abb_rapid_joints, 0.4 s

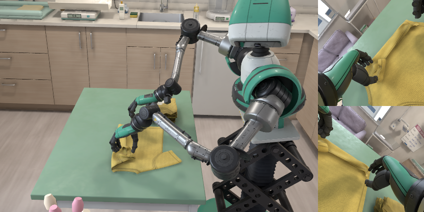R joints 116 33 -129 117 -152 64 -67, 540 -80 66, 28 0 -96, 96 -1 28, 30, tips 15 24 124, 21 68 125, 4 69 125, -12 69 121, -27 71 109. L joints 50 40 -45 102 41 -70 26, 572 141 50, 1 -1 -100, -95 31 -1, 46, tips 15 -17 125, 21 -77 125, 4 -78 125, -12 -78 122, -28 -80 109. Torso joints 224. Base. Camera 439 1315 850, 0 -89 -46, -100 -2 3
T_ROB_R: MoveAbsJ [115.9,33.0,-129.3,117.4,-151.8,63.5,-67.2], vmax, fine, tool0;
T_ROB_R: g_MoveTo 29.7;
T_ROB_R: Set_thumb [15.0,24.2,124.5];
T_ROB_R: Set_index [20.9,68.4,125.4];
T_ROB_R: Set_middle [4.3,69.3,125.2];
T_ROB_R: Set_ring [-12.4,69.0,121.3];
T_ROB_R: Set_little [-27.4,71.1,109.3];
T_ROB_L: MoveAbsJ [50.1,40.1,-44.9,102.4,41.2,-70.3,26.1], vmax, fine, tool0;
T_ROB_L: g_MoveTo 45.8;
T_ROB_L: Set_thumb [14.6,-16.6,124.6];
T_ROB_L: Set_index [21.2,-77.3,125.2];
T_ROB_L: Set_middle [3.6,-77.6,125.3];
T_ROB_L: Set_ring [-12.4,-78.0,121.5];
T_ROB_L: Set_little [-28.0,-79.7,109.2];
Set_torso [224.4];
Set_base [0.0,0.0,0.0];

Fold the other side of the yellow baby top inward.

T_ROB_R: MoveAbsJ [119.0,34.6,-128.4,122.2,-145.1,64.5,-69.7], vmax, fine, tool0;
T_ROB_R: Set_thumb [15.2,24.0,124.5];
T_ROB_R: Set_middle [4.4,69.4,125.1];
T_ROB_R: Set_ring [-12.4,68.9,121.4];
T_ROB_R: Set_little [-27.0,71.7,109.3];
T_ROB_L: MoveAbsJ [55.2,35.4,-45.9,91.6,50.3,-75.7,17.3], vmax, fine, tool0;
T_ROB_L: g_MoveTo 45.6;
T_ROB_L: Set_thumb [14.7,-16.4,124.6];
T_ROB_L: Set_ring [-12.3,-78.1,121.5];
T_ROB_L: Set_little [-27.9,-79.9,109.2];
